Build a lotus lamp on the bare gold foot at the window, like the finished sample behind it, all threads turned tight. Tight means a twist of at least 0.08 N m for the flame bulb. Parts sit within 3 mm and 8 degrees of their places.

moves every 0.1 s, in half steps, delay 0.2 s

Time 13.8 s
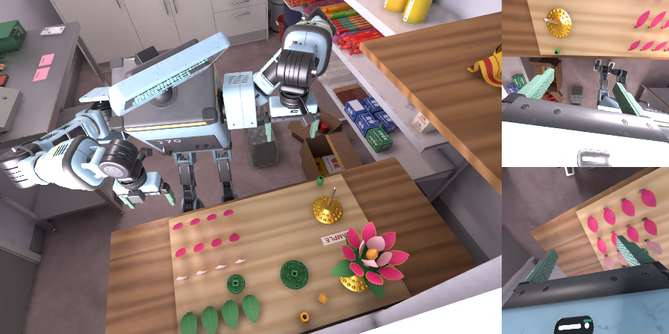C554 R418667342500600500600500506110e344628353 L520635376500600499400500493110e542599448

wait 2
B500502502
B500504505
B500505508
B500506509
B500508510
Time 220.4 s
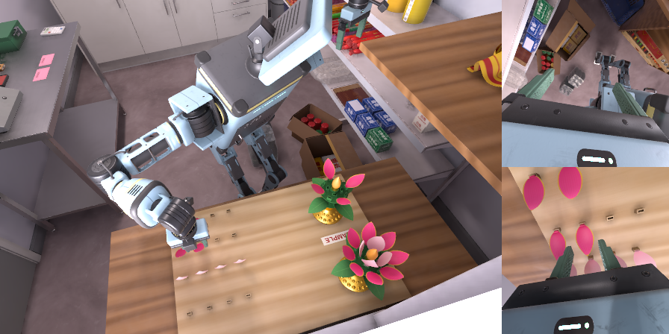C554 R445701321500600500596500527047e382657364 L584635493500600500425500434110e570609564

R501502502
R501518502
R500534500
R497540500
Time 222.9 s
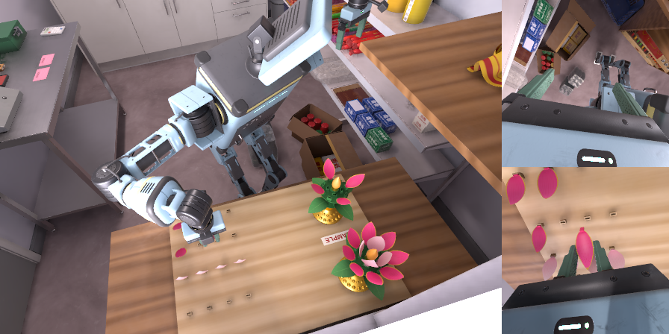C554 R464692324500600499593500537029e394654353 L584635493500600500425500434110e570609564

R613456522497480500500e595468452
R613458525499480498500e600472458
R615456525499480498500e606466466
R615460525497480497500e604464476
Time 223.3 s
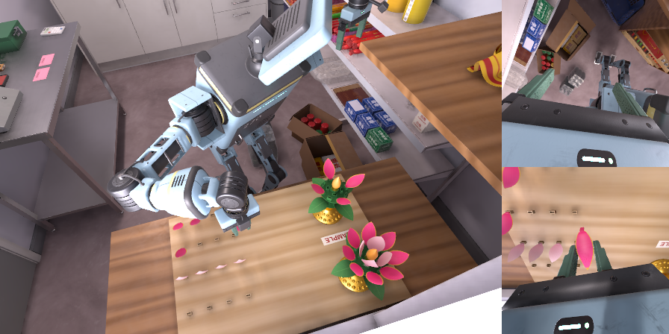C554 R489682329501600497586501551029e415647342 L584635493500600500425500434110e570609564

R615462525497480497500
R615464525499480498500
R615464525499480498500
R618466526497480497500
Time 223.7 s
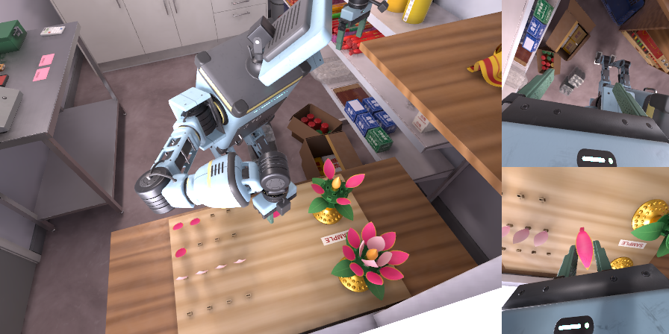C554 R515673335502600496578501563029e439639338 L584635493500600500425500434110e570609564

R618470526497480497500
R617472527497480497500e609474527
R618476528497478497500e610474537
R619482530497478497500e609482546
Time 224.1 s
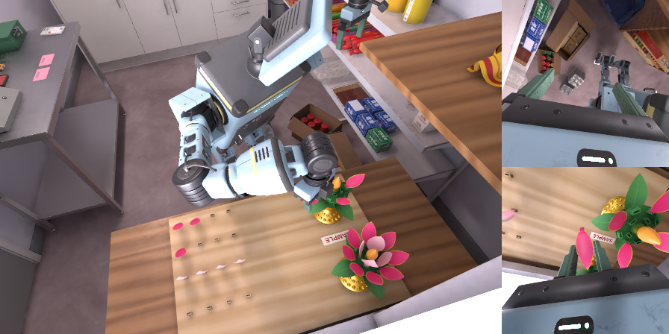C554 R541666340504600496567500574029e465634342 L584635493500600500425500434110e570609564

R613496529497480497500e604494550
R598508526497484497500e586498549
R562524519499488498500
R527530511
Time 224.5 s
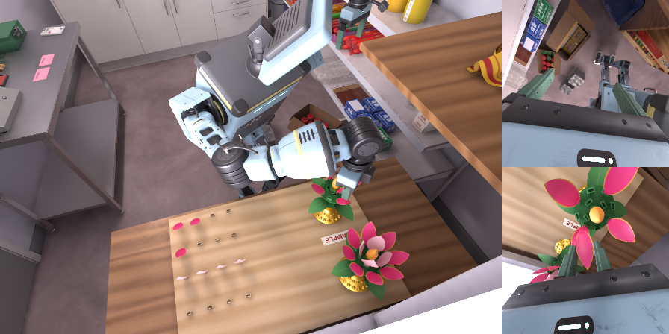C554 R565665347507600495555500584029e488631353 L584635493500600500425500434110e570609564

R508522504500498497500
hold
hold
R500500500
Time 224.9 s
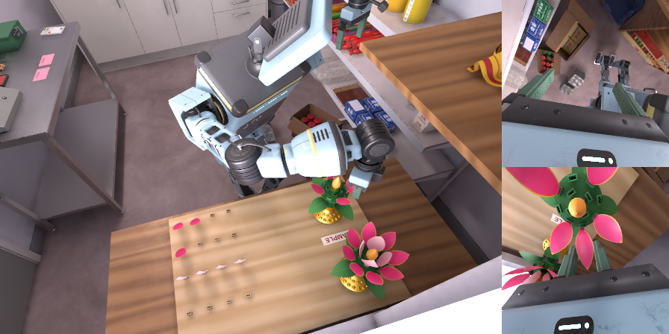C554 R569669349508600495552500585029e490633354 L584635493500600500425500434110e570609564

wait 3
R498504501
R500510503499502498500
R500512503
R501510502
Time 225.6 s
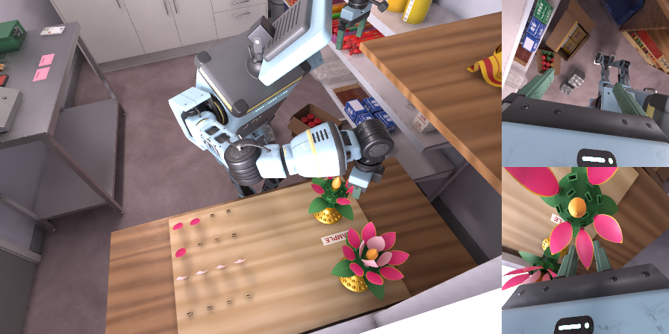C554 R569670349508600495553500585029e490634353 L584635493500600500425500434110e570609564

R503510500
R503512500
R502510499
R499510498
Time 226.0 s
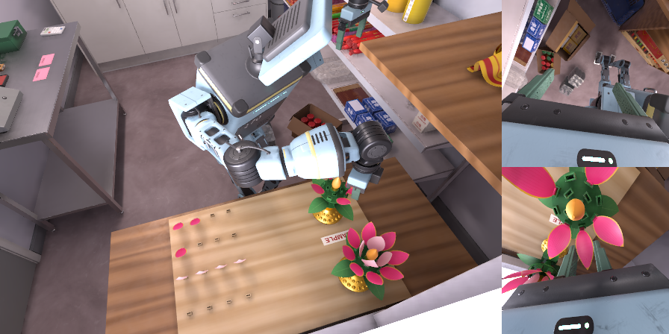C554 R569672349508599494553500585029e490635353 L584635493500600500425500434110e570609564

R499508498
R499508498
R499506498
hold
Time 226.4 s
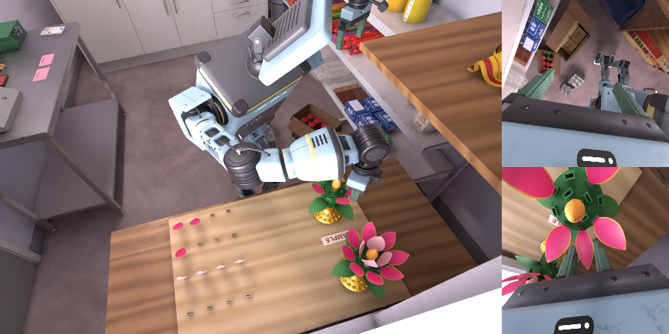C554 R569674349508599495553500585029e489636352 L584635493500600500425500434110e570609564

R500502500
hold
hold
hold
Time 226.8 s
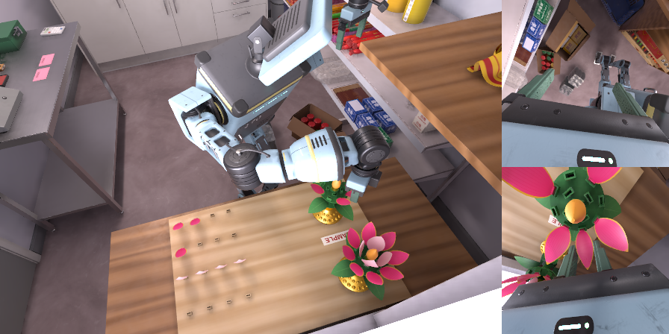C554 R569675349508599495553500585029e489636352 L584635493500600500425500434110e570609564

R500500500500500500511
hold
hold
hold
R498494501
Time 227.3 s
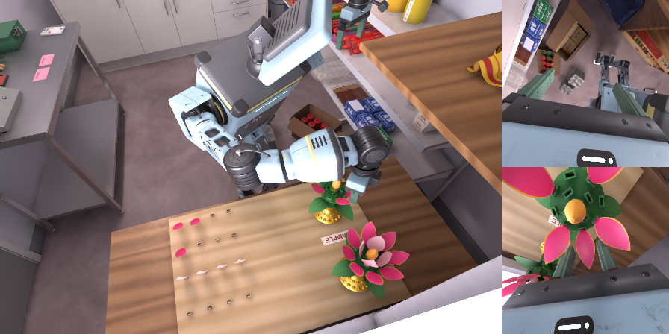C554 R569675349508599495553500585040e489636352 L584635493500600500425500434110e570609564

R498478501
R493462501
R483450501500504500500
R462446500500508500500
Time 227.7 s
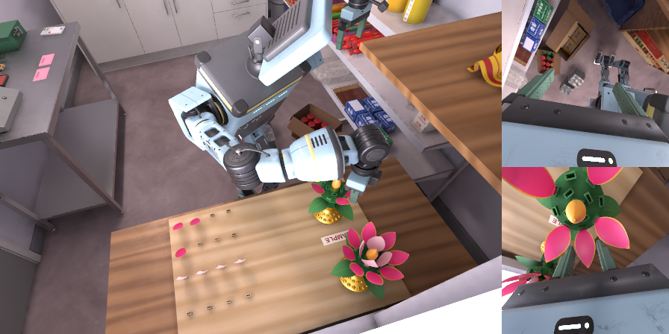C554 R569672349508599494553500585040e489634352 L584635493500600500425500434110e570609564

R428448499501512502500
R397460496501516502500e409474463
R381476493501518502500e389470464
R375494495503520503506e387484468
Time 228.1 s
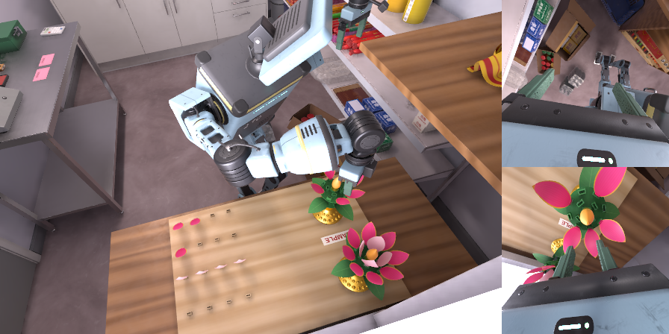C554 R557661349508600494559500581040e476628347 L584635493500600500425500434110e570609564

R375506495504520505500
R375514495503520503500
R377518494503520503500
R374524494503520503500
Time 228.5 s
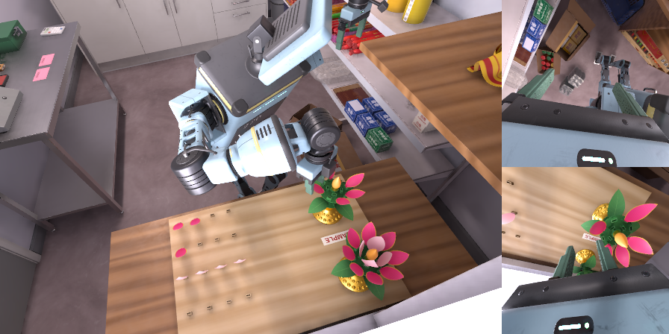C554 R530659348505600495570500571040e451628341 L584635493500600500425500434110e570609564

R378528495504520502500
R380532494504520502500e384530512
R380536494503520503500
R381540496503520503500
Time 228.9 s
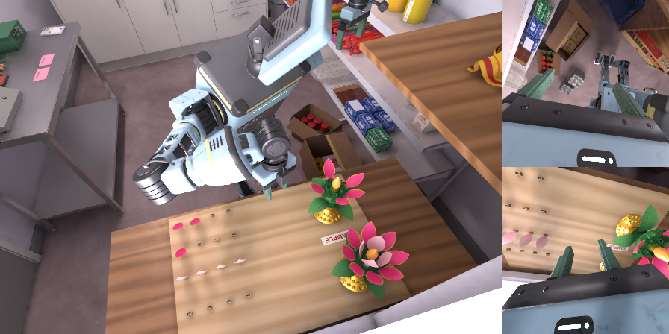C554 R503665347504600496580499559046e425635341 L584635493500600500425500434110e570609564

R383544494503518503500
R384546493504518502500
R385550495504520502500
R388554495503518503500
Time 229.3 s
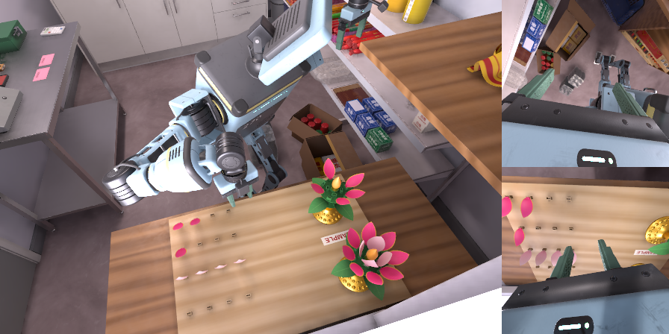C554 R477674346502600497588500547046e400646349 L584635493500600500425500434110e570609564

R393558494503516503500
R398562495501518502500
R412566496501516502500e436546583
R433566497501512502500e453538569
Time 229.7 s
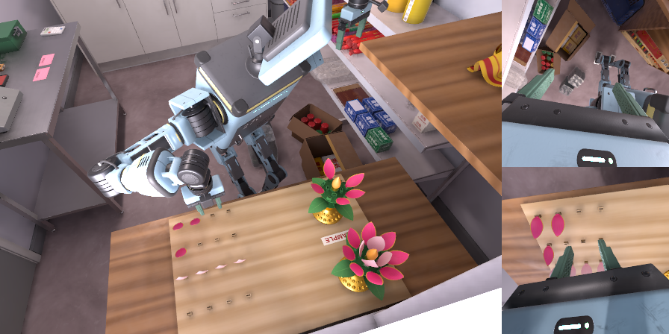C554 R452686344501600499594500534046e379658367 L584635493500600500425500434110e570609564

R460554499501506502500e474522544
R483536498
R494518499500502500500
R497506500
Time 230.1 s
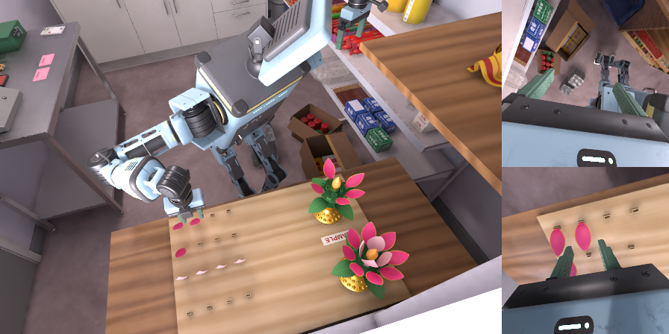C554 R439699344500600500596500527046e372663377 L583635493501600500425500434110e570609564

hold
hold
R502500499
hold
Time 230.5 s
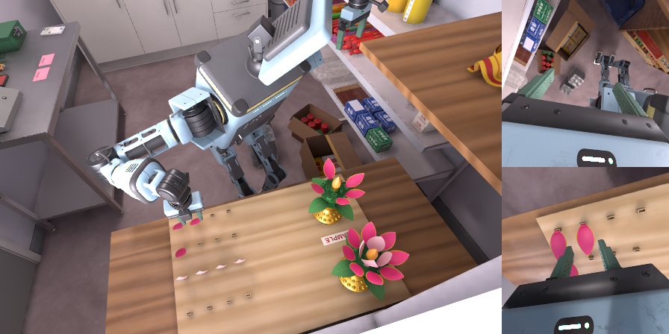C554 R439701344500600500596500526046e372663378 L584635493500600500425500434110e570609564

hold
R501518502
R503536503
R503540503
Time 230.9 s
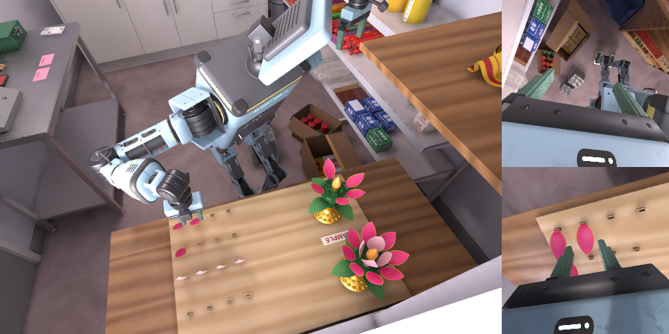C554 R439702344500600500596500526046e372663378 L584635493500600500425500434110e570609564

R502534499
R502520499
hold
hold
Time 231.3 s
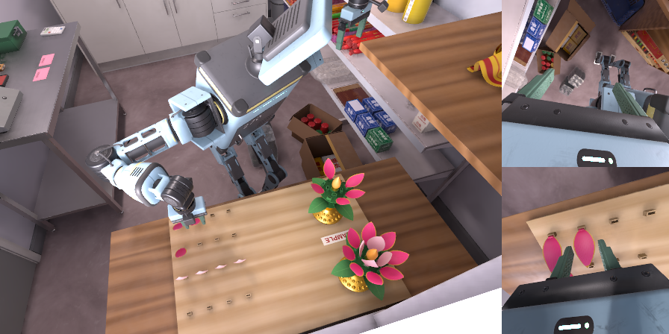C554 R439709344500600500596500526046e371663379 L584635493500600500425500434110e570609564

hold
R500500500501500502481
hold
R500500500500500500500
hold
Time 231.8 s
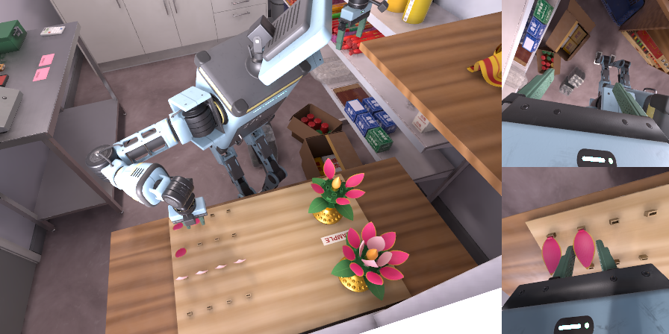C554 R439710344499600500596501526035e372663379 L584635493500600500425500434110e570609564

hold
hold
R499484498
R500468497
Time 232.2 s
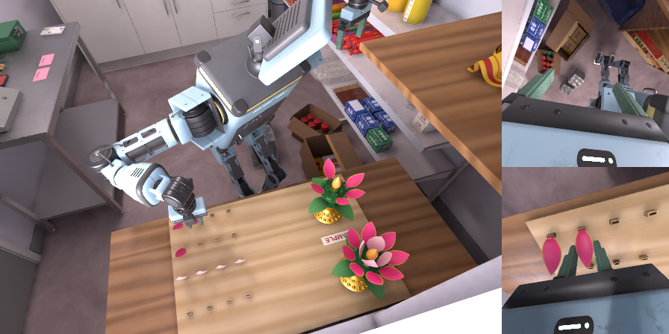C554 R439710344500600500596500526030e372663379 L584635493500600500425500434110e570609564

R503462497500502500500e508504488
R509462495500506500500
R530456486500520500500
R555452479500538500500
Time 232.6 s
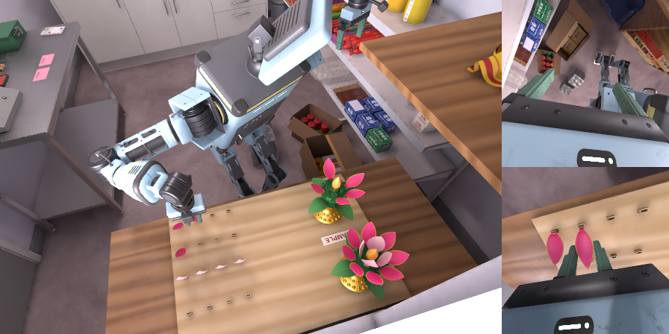C554 R440702343500600500597500524030e373663377 L584635493500600500425500434110e570609564

R581446479497554500500
R600440484497564500500
R607438496497568500500
R607440509497570500500
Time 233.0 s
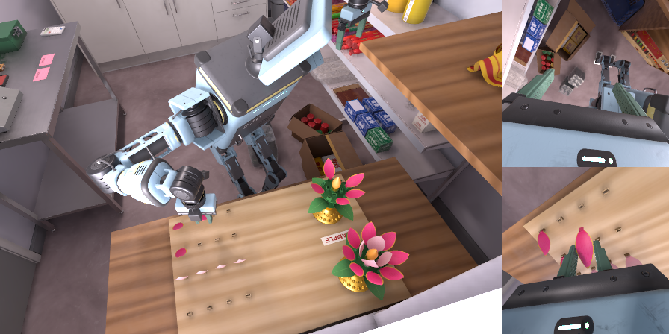C554 R457690339500600499599500487030e386655360 L584635493500600500425500434110e570609564

R604442521497572500500e598444439
R603444532497572500500
R602446541497572500500
R603450548498574501500
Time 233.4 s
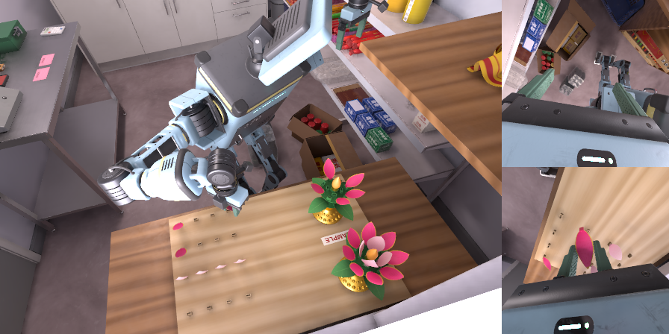C554 R480677343498600497579500438030e408643346 L584635493500600500425500434110e570609564

R601454552498574501500e613436484
R602456554498574501500e609438495
R604460552498574501500e613440506
R607468550498576501500e613444516
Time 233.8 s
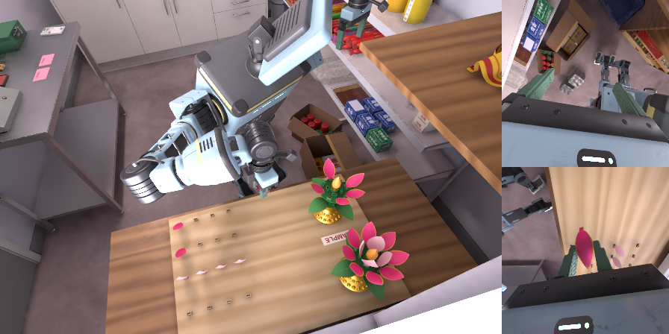C554 R503666354494600498533500406030e433629341 L584635493500600500425500434110e570609564

R612476546501578502500e613452525
R615488541501576502500e611466529
R608512529501572502500e601480529
R592534518500562500500e581494524
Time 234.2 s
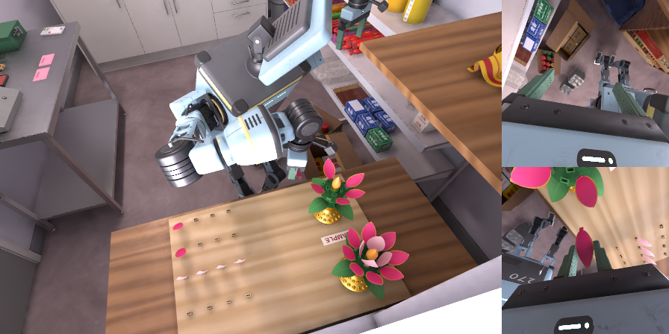C554 R528660365492600502476500403030e459619346 L584635493500600500425500434110e570609564

R562542507500542500500e553510511
R529538497500520500500
R509526495499508498500
hold
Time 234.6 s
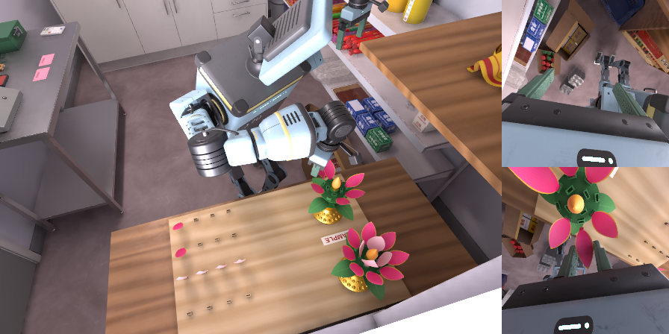C554 R542668367492600505446500416030e471619350 L584635493500600500425500434110e570609564

R500502500
R500500500500500500500
hold
hold
R500504500
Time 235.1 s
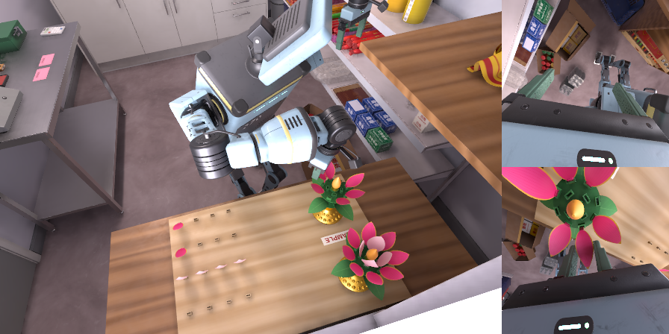C554 R543669367493600505445500417030e471620349 L584635493500600500425500434110e570609564

R500508500500502497500
R501510502
R498510501
R497512503
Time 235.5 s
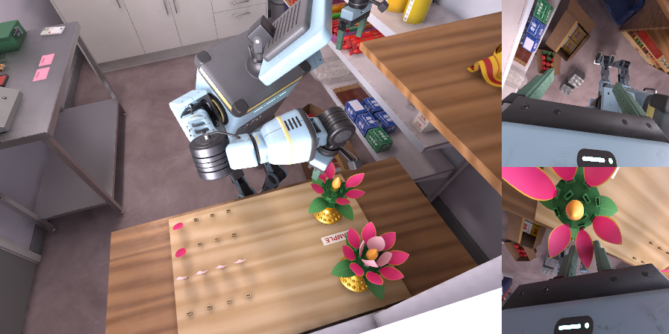C554 R543670367494600505444501417030e471620349 L584635493500600500425500434110e570609564

R498512501
R500510500
R500508500
R500508500
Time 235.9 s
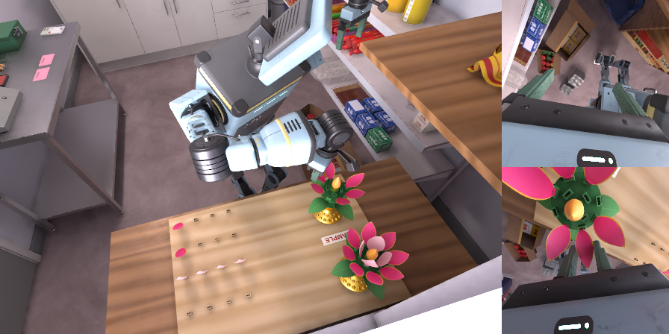C554 R542673367494600505444501417030e471621348 L584635493500600500425500434110e570609564

R500508500
R500506500
R502504499
hold
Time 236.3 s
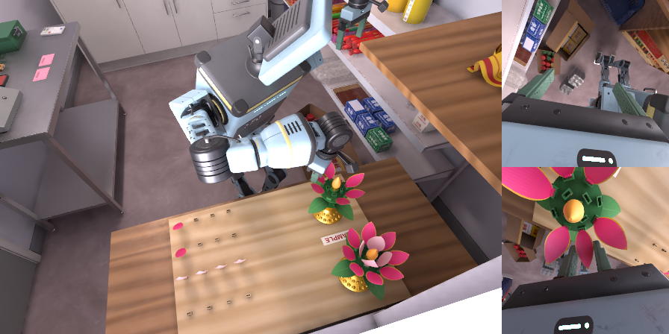C554 R542675367494600505444501417030e471622348 L584635493500600500425500434110e570609564

R500500500
hold
hold
hold
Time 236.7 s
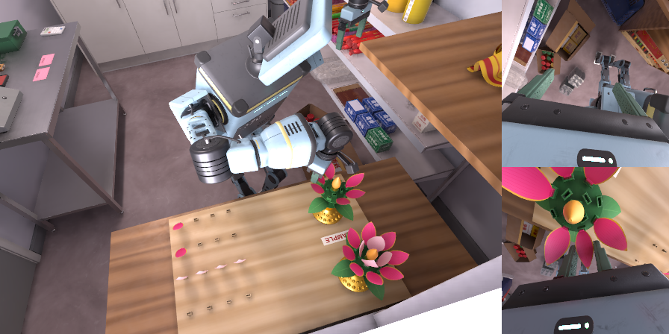C554 R542675367494600505444501417030e471622348 L584635493500600500425500434110e570609564

R500500500500500500511
hold
hold
hold
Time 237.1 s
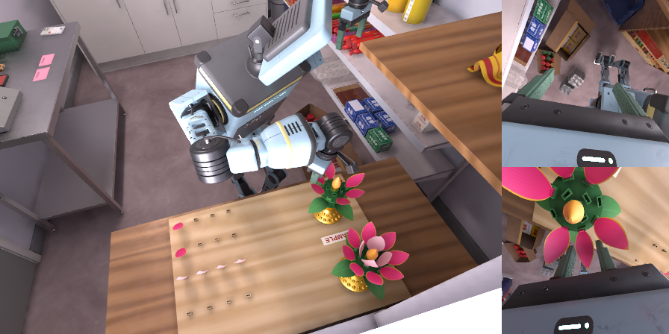C554 R542675367494600505444501417041e471622348 L584635493500600500425500434110e570609564

R500492500
R502476499
R500458497499498498500
R493444495500492500500
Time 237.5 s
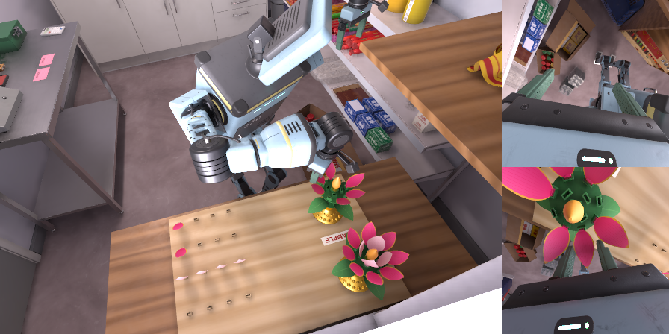C554 R543672367494600505444501417041e471621348 L584635493500600500425500434110e570609564

R473436486500480500500
R442432470499462498500
R414444457499444498500e419492483
R392470449499434498500e400510475
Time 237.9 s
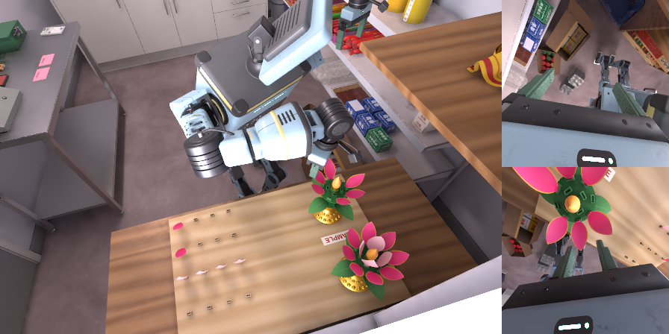C554 R536659363494600503458501409041e465618348 L584635493500600500425500434110e570609564

R382498446500428500506e389532471
R381518445500426500500e386544476
R384530445500426500500
R385538446500428500500
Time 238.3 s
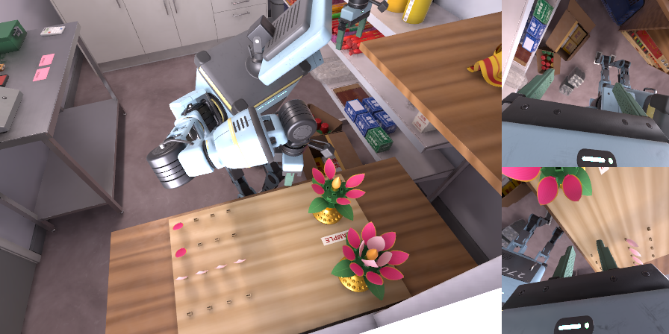C554 R511657352495600500510500401047e441623343 L584635493500600500425500434110e570609564

R386544448502430499500
R387548449502430499500
R389550451500430500500e392558528
R390554453500430500500e396552540
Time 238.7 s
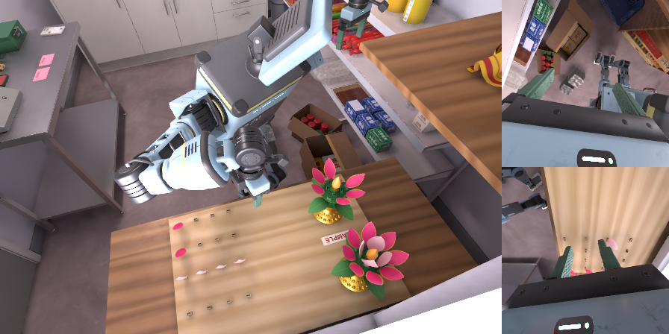C554 R486666340498600498560500420047e415638343 L584635493500600500425500434110e570609564

R394558454503432500500
R394560454503432500500
R393562453501432502500
R397562455500434500500
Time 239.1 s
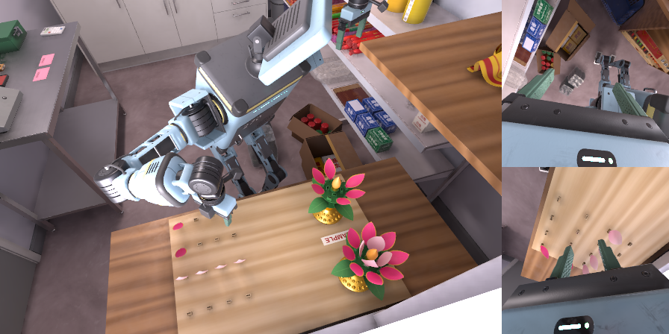C554 R461679330499600499592500461047e393650354 L584635493500600500425500434110e570609564

R401566457502434499500
R406566460501438502500
R421560466501448502500
R447546476501464502500e481516528
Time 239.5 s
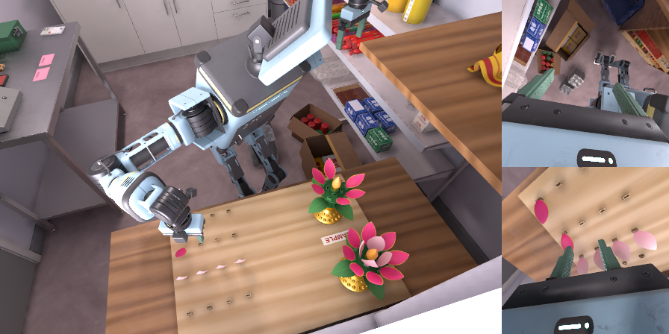C554 R439693321500600500600500508047e380658366 L584635493500600500425500434110e570609564

R470530485498480501500e491512515
R488514494498492501500e495506507
R499504498500498500500
hold
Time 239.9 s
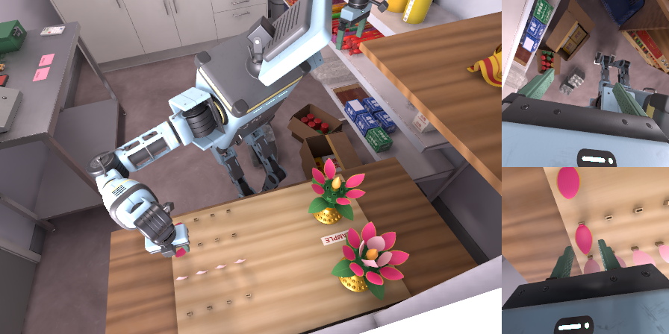C554 R431701317500600500597500526047e377660370 L584635493500600500425500434110e570609564

hold
hold
R498518501
R500536503
R500540503
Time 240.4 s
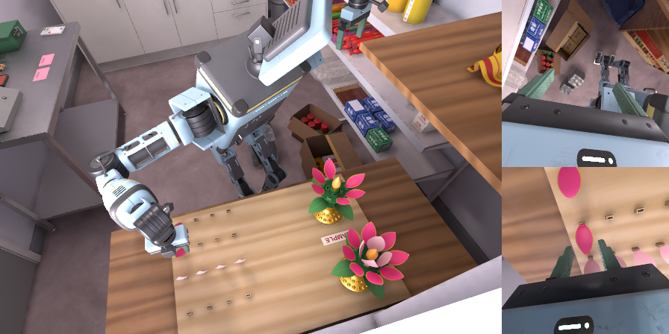C554 R431701317500600500596500526047e377660370 L584635493500600500425500434110e570609564

R500536500
R500522500
hold
hold
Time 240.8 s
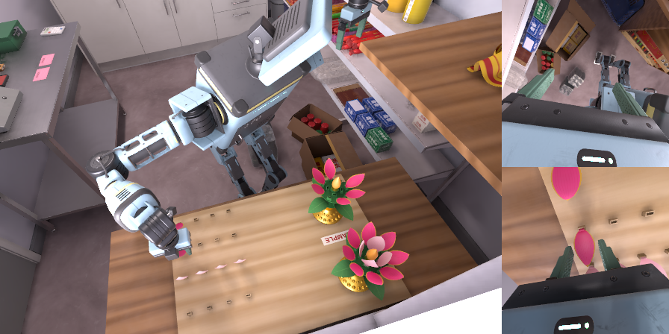C554 R431710317500600500596500526047e376660371 L584635493500600500425500434110e570609564

hold
R500500500500500500481
hold
hold
hold
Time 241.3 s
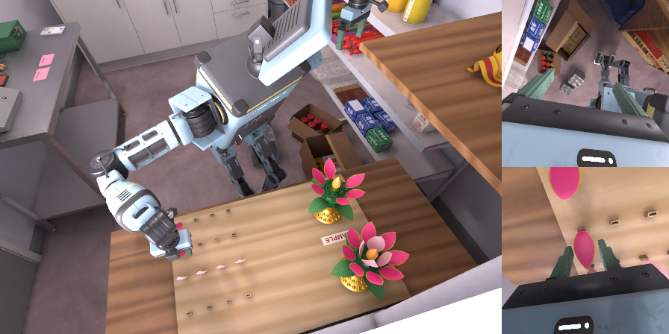C554 R431710318500600500596500526037e376660371 L584635493500600500425500434110e570609564

hold
hold
R502484499
R500468497
